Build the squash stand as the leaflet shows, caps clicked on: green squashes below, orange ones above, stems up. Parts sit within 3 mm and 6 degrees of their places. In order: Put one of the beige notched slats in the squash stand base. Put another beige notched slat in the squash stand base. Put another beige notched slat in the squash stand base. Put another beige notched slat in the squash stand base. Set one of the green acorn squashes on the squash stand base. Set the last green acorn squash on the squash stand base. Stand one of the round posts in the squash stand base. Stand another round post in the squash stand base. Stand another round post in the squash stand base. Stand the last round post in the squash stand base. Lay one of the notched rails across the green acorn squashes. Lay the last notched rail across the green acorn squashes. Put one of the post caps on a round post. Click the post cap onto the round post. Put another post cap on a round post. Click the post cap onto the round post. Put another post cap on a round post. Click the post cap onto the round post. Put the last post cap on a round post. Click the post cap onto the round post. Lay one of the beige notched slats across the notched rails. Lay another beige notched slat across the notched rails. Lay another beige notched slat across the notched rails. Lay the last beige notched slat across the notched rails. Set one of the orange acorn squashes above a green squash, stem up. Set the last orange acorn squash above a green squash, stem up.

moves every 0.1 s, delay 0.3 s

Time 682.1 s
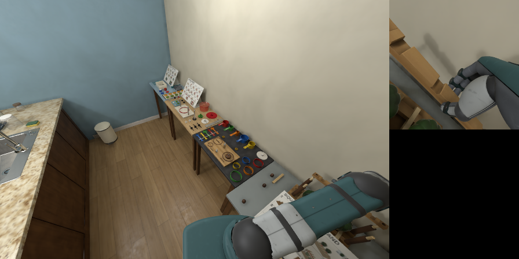C543 R714697317508598485586501551018t515529624i524562625m507563625e617595286

R501501500
R501502500
R499503500
R498503500
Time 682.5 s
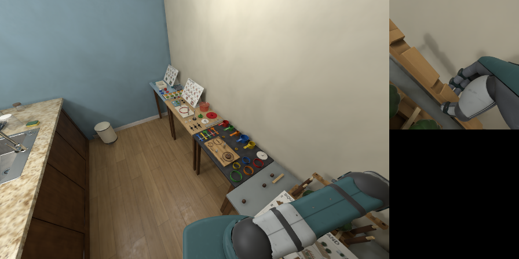C543 R714697317508598485586501551018t515529624i524562625m507563625e617595286

R499503500
R501503500
R500503500
R498504499
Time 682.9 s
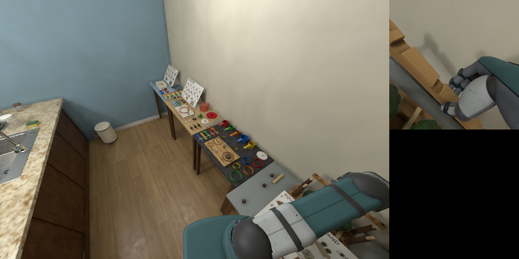C543 R714698318508598485586501551018t515529624i524562625m507563625e618595286

R499503500
R501503500
R500503500
R499504500
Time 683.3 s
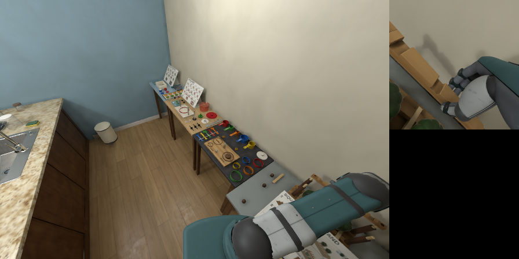C543 R714700317508598485586501551018t515529624i524562625m507563625e618596286

R499503500
R500503500
hold
Rt504525491
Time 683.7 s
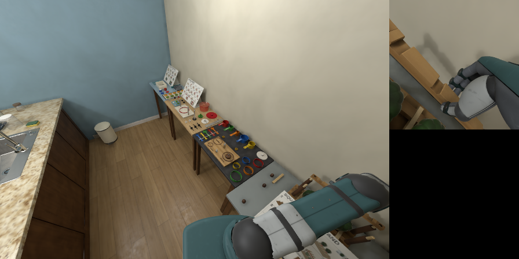C543 R714701317508598485586501551018t515529624i524562625m507563625e618598286

hold
hold
hold
R500503500
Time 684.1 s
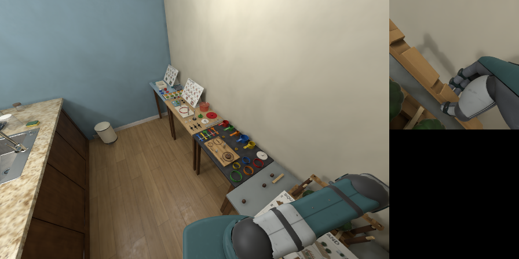C543 R714702317508598485586501551019t516529624i524562625m507563625e618598286

R500506500
R500508500
R500508500
R500508500
R500507500
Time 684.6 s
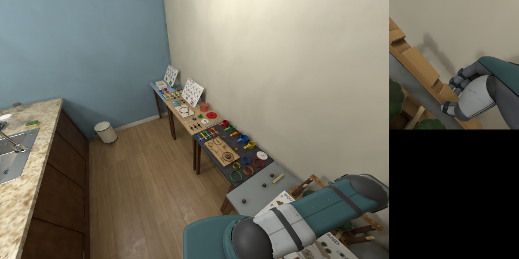C543 R714704317508598485586501551019t516529624i524562625m507562625e619599286

R500504500
hold
hold
Rt502519494i498490497m499491496
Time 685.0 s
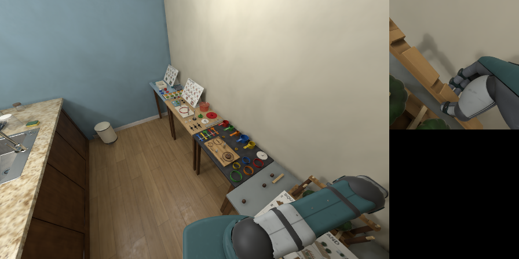C543 R714707317508598485586501551019t516529624i524562625m507562625e619602286

Rt501507499i499497499m500497499
Rt500499500i500501500m500501500
Rt500497500i500503500m500503500
R499500499t500496500i500505500m500505500
Rt500492500i500510500m500510500
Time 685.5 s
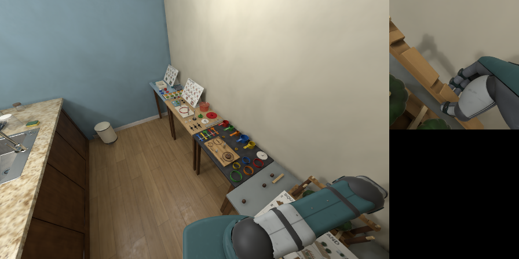C543 R714707317508598485586501551019t516529624i523563625m507563625e619602286

R500500500t500494500i500508500m500508501
hold
Rt499499500i500501500m499501500
hold
